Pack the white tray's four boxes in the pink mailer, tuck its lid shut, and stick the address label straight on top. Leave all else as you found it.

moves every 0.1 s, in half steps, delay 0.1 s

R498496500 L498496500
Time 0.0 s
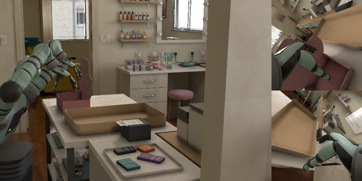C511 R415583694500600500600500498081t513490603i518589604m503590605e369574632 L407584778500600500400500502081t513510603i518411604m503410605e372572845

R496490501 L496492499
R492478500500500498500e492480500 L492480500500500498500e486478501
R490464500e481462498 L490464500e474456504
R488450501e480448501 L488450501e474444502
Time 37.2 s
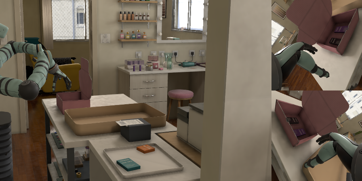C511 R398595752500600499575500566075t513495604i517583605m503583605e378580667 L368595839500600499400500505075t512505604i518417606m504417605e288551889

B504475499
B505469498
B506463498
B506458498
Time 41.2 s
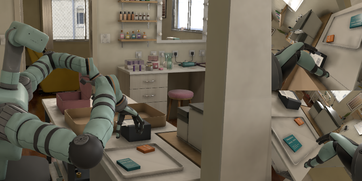C511 R496596562499600501579500561075t513495604i517583605m503583605e468580481 L472595651499600501401499511075t512505604i518417606m504417605e394551709

hold
hold
hold
hold
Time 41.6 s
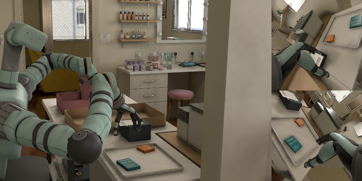C511 R494594564501600500580500561075t513495604i517583605m503583605e468580481 L469594653501600500401501512075t512505604i518417606m504417605e394550708

L502498493
hold
hold
hold
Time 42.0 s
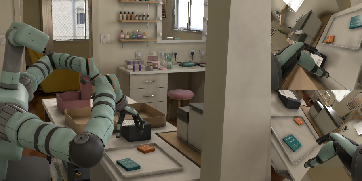C511 R495595562500600500580500561075t513495604i517583605m503583605e468580481 L471595652500600500401500512075t512505604i518417606m504417605e395551708

R500518516500504500500t500502500i500498500m500499500 L514504490500490500500t500498500i500501500m500502500
R505542536500508500500 L532512478500480500500t500497500m500501500
R508560550502510500500t500508501i500495501m500497500 L546520468500472500500t500491501i500505501m500504500
R504570559501512498500t500503500i500497500m500496500 L557526462502464500500t500499500i499500500m500501500
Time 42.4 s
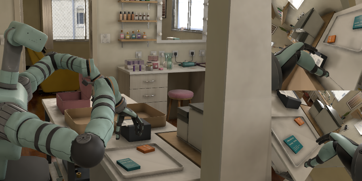C511 R495599567500600500581500558072t513497605i517581605m503582605e470583484 L474596650500600500400500504073t513503604i518418606m504418605e400551707

R501568553501512498500t500507501i500495501m500498500e517554552 L565530453501456498500i500501500
R499560539t500499500i500500499m500498500e507554539 L572534448501450498500i500500499
R499552523500504500500t500504500i500498500m500498500e499548523 L577536444501448498500
R498544511t500498499i500502499m500499500 L578534446501450496500
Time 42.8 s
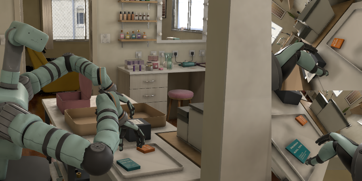C511 R497615578500600500585500552063t513503605i517577606m503579605e474593495 L489604641499600500404499472069t512501605i518420606m504420605e422550694

R497524505t500498499 L569530452501456496500
L558530457501462498500
L545534466500474498500
R498496500 L537540475500486498500
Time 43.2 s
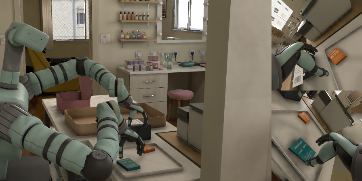C511 R497621580500600500586500551065t513501604i517578605m503578605e473598496 L505611630500600501419500441070t512502605i518420605m504419605e440552674

L528540481500494498500
L521534485
L511520493
hold
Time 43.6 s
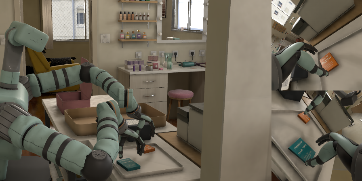C511 R497621580500600500586500551065t513500604i517579605m503578605e473598496 L512620625500600500424500436070t512502605i518420605m504419605e446559665

hold
hold
hold
hold
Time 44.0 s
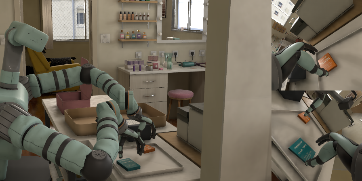C511 R497621580500600500586500551065t513500604i517579605m503578605e473598496 L512621625500600500423501436070t512502605i518420605m504419605e446559665

hold
R499496502 L497498503
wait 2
L498496500
R498500500
R498512499 L498504499501506498500
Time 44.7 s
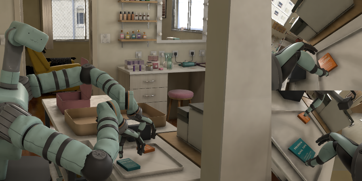C511 R497621580500600500586500551065t513500604i517579605m503578605e473598496 L512621625500600500423500436070t512502605i518420605m504419605e446559665

R498526499 L495512497501514498500
R496530501501500498500 L496524499500510500500
R496530501 L498536499
R498530500 L498538500500502500500
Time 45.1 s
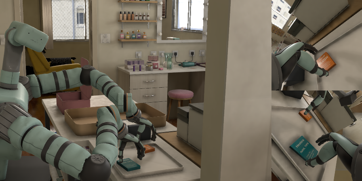C511 R497627580501600500586499551065t513500604i517579605m503578605e472602496 L512625624501600501419501441070t512502605i518420605m504419605e446562666

R498526500500502500500 L498534500
R496514501 L496520501
Rt500504500i500495500m500497500 Lt500497500i500504500m500503500
Rt500506500i500493500m500495500 Lt500495500i500506500m500506500
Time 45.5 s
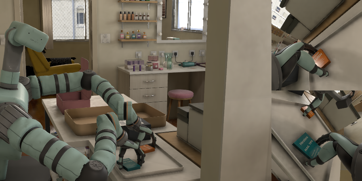C511 R497632580501600501586499550065t513500604i517579605m503578605e470606495 L512632624501600501419501441070t513502604i518420605m504419605e446566666

R498500500t500506500i500493500 Lt500495500i500506500
Rt500506500i500494500m500495500 Lt500494500i500506500m500505500
Rt500507500i500494500m500495500 Lt500494500i500506500m500505500
Ri500494500m500495500 Lt500494500i500506500m500505500
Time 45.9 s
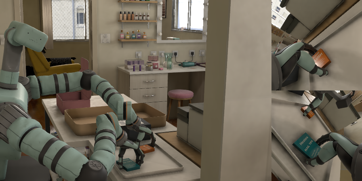C511 R497632580501600501586499550056t513504604i517571605m503574605e470606495 L512632624501600501419501441061t513499604i518426605m504425605e446566666

Rt500501500i500499500m500495500 Lt500494500i500505500m500505500
Rm500495500 Lt500497500i500501500m500505500
Rm500495500 Lt500499500m500505500
Lt500497500m500500501
Rt500506500i500498500m500499500 Lt500489500i500505500m500501500
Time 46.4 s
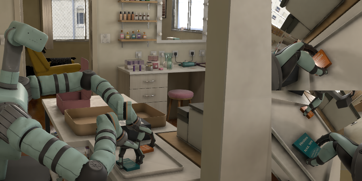C511 R497632580501600501586499550053t513503604i517569605m503569605e470606495 L512632624501600501419501441054t513498604i518431605m504431605e446566666

Rt501514500i500493500m500498500 Lt501481499i500510499m500503499
Rt501521499i500488499m500495499 Lt501477498i500513498m500506499
Rt501522498i500487499m500493499
R500496500t501522498m500493499 Lt501477498i499514498m500508499
R500476500i500487498 Lm500507499
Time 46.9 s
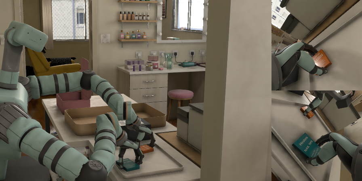C511 R497632580501600501586499550050t512506604i518568605m503568605e470606495 L512632624501600501419501441051t513495604i518432605m504431605e446567666

R498450500 L500496502
R498428500500498500500m500493499 L498476500
R500416498500494500500 L496454501
R503422485500480500500 L496436501
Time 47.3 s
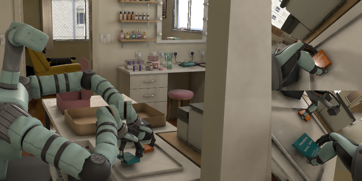C511 R497623580501600501586499551049t512506604i518568605m503568605e473599496 L512630624501600501419501441051t512495604i517432605m504431605e446565666

R506436472500464500500e491480471 L494428501500502500500
R510444465500454500500e486494466 L482434511500514500500
R514450464500450500500e487494472 L469446524500530500500
R511458470498456500500e489494480 L455460536500542500500
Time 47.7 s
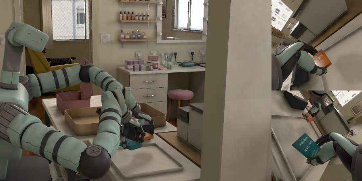C511 R499608574501600501571499570049t512506604i518568605m503568605e472593490 L511617625501600501416502445051t512495604i517432605m504431605e443558670

R509464477498464500500 L445468544500550502500
R506472482500472500500 L436472550500560502500
R503480487500480500500 L433470553499566502500
R501488494 L435470553499564502500
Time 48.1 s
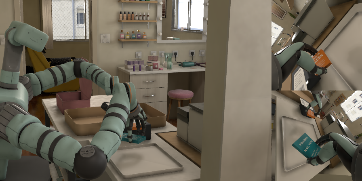C511 R501601568500600501548499588049t512506604i518568605m503568605e470591486 L500609634502600501402502481051t512495604i517432605m504431605e430556689

L436472550500562502500
L443474545500556502500
Rt502522497i499487498 L452476538499548502500
L460480530499540502500
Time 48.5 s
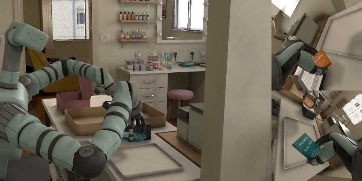C511 R502600568500600501544499590049t512506604i518568605m503568605e470590486 L486603645501600501404501527051t512495604i517432605m504431605e411557704

L467484524500532502500
L476488518500524502500
L482490512499516502500
L489494507498508500500
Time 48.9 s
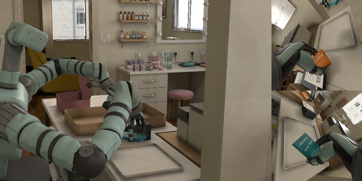C511 R502600568500600501544499590049t513507604i517568605m503568605e470590486 L479600651501600501413501550051t512495604i517432605m504431605e401558708

hold
hold
hold
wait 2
R497498497 L497498497
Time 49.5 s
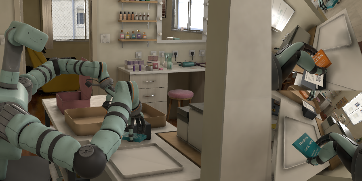C511 R502600568500600501544499590049t513507604i517568605m503568605e470590486 L478600652501600500415501553051t512495604i517432605m504431605e399558709

hold
hold
hold
B497503500
B490512500
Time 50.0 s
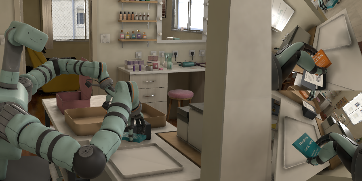C511 R502600567500600501544499590049t513507604i517568605m503568605e469591485 L478600651501600500415501553051t512495604i517432605m504431605e400558709

B480524501
L486494510500500500500 B472533501
L484494512 B470537501
B473533502
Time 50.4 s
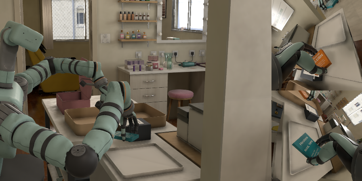C511 R492600574500600501544499590049t513507604i517568605m503568605e459590492 L468600658500600500415500553051t512495604i517432605m504431605e388558716

B479524501
R514506490500500502500 B490512500
B498505500
B499507501
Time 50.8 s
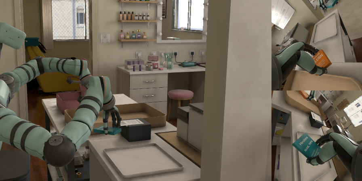C511 R479599584501600500544500590049t513507604i517568605m503568605e448591501 L454599668500600499415501553051t512495604i517432605m504431605e378558724

B498513501
B498520501
B497526501
B496531501
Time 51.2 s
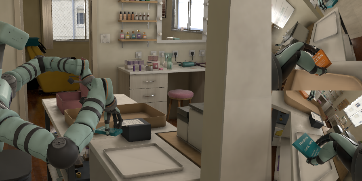C511 R479600587500600501544499590049t513507604i517568605m503568605e447590506 L454600671500600501415499552051t512495604i517432605m504431605e375558729

B495536502
B494541502
B494547502
B493552502
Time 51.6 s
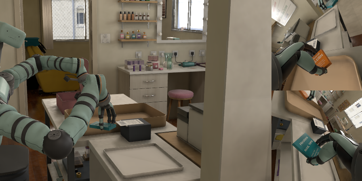C511 R471600606500600501543499590049t513507604i517568605m503568605e438590527 L446600689500600500415500552051t512495604i517432605m504431605e366558749

B492555502
B492559503
B492562503
R498498500 B491565503
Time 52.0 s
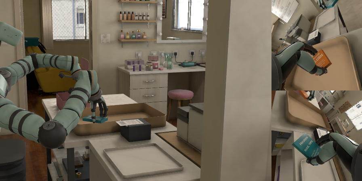C511 R461600627500600500543499591049t513507604i517568605m503568605e431590545 L436600711500600500414500551051t512495604i517432605m504431605e357558767

Rt500521497m501493499 B491567503
B491569503
B490570503
B490571503
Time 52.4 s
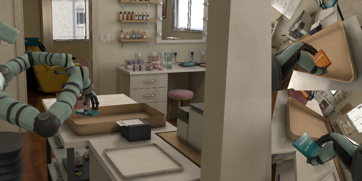C511 R449600656500600501542499591049t512507604i518568605m504569605e419590573 L423600739500600500414500551051t512495604i517432605m504431605e343558794

B490571503
B490570503
B491569503
B491569503
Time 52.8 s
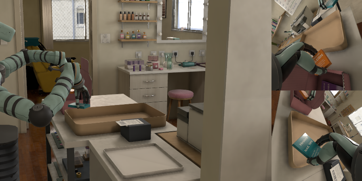C511 R435600686500600500541500591049t512507604i518568605m504569605e406590603 L408600769500600500413500550051t512495604i517432605m504431605e328558823

Rt502521498 B491567503
B491564503
B491561503
B492557502
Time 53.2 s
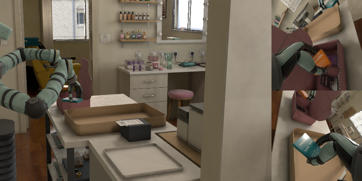C511 R421600718500600500540500592049t512506604i518568605m504569605e392590637 L393600801500600500413500549051t512495604i517432605m504431605e311558857

B493553502
B493549502
B494545502
B495539502
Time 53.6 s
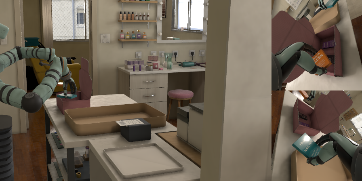C511 R411600740500600500539500592049t512506604i518568605m504569605e382590658 L382600823500600500412500548051t512495604i517432605m504431605e300558877

B495534502
B496529501
B497523501
Rt503521498 B498517501
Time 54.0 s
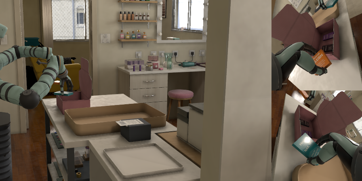C511 R405600752500600500539500592049t512506604i518568605m504569605e378590668 L376600835500600500412500548051t512495604i517432605m504431605e295558887

B499511500
hold
hold
hold
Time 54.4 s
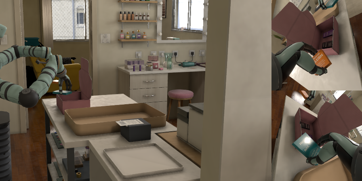C511 R402600758500600500539500592049t514506605i518568605m504568605e375590673 L374600840500600500412500548051t512495604i517432605m504431605e293558892

hold
hold
hold
R500500516500490500500
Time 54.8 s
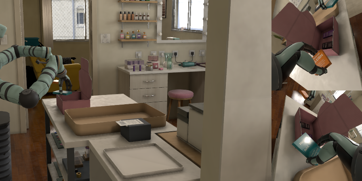C511 R403600757500600500539500592049t514506605i518568605m504568605e375590673 L374600839500600500412500548051t512495604i517432605m504431605e293558892

R504502532500480500500
R507504548500470500500
R511506561500462500500
R513508577502454500500t500521497
